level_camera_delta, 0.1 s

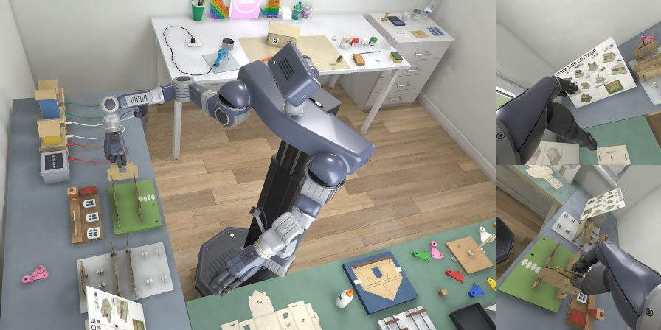R -311 1193 1002, 3 100 -5, 30 -6 -95, 0, tips 15 39 124, 24 52 126, 6 53 125, -10 42 56, -22 42 51. L 122 1036 480, -16 98 -10, 82 18 54, 96, tips 15 12 123, 21 -106 124, 4 -106 125, -13 -107 122, -28 -104 102. Base. Camera 2147, 13 74 66, 99 -17 0

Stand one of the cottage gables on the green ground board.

R500504500500500500500t501511496i499494497m500496498r500500500l500500500 L500500500500500500500
